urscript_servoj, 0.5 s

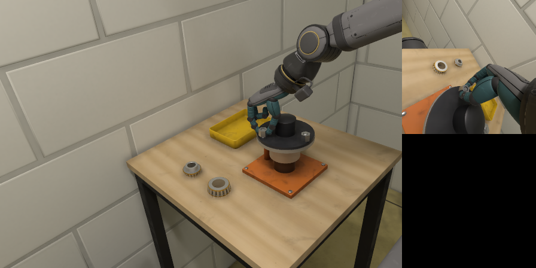R joints -3 0 3 118 20 28 -31, 473 83 128, -1 -1 -100, 93 37 -1, 4, tips 14 28 104, 13 52 105, 5 37 54. Torso joints 449. Base. Camera 67 561 504, 69 -52 -51, -65 -75 -12
servoj([-0.0457, -0.0063, 0.0540, 2.0628, 0.3502, 0.4940, -0.5394])
rq_move(241)
set_thumb([0.014, 0.028, 0.104])
set_index([0.013, 0.052, 0.105])
set_middle([0.005, 0.037, 0.054])
set_torso([0.449])
set_base([0.000, 0.000, 0.0000])

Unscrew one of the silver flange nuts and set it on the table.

servoj([-0.0547, -0.0118, 0.0521, 2.0701, 0.3223, 0.4750, -0.4911])
rq_move(234)
set_thumb([0.014, 0.025, 0.104])
set_index([0.013, 0.054, 0.105])
set_base([0.000, 0.000, 0.0001])
